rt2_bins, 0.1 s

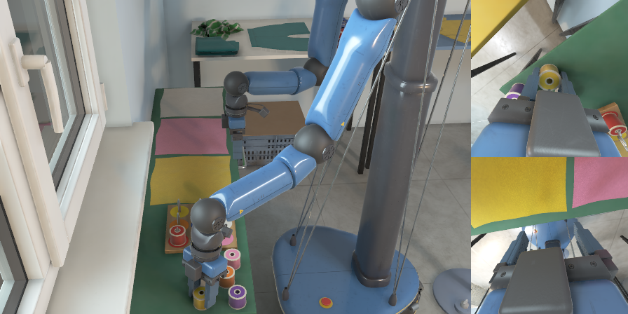R 386 -52 816, 0 0 -100, 0 -100 0, 94. L 506 521 775, 10 10 -99, 70 -71 0, 40. Base. Camera 480 1312 1682, -5 -83 -55, -100 7 0

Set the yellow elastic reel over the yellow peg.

0 128 128 128 128 128 128 0 128 128 130 128 128 128 154 128 128 128
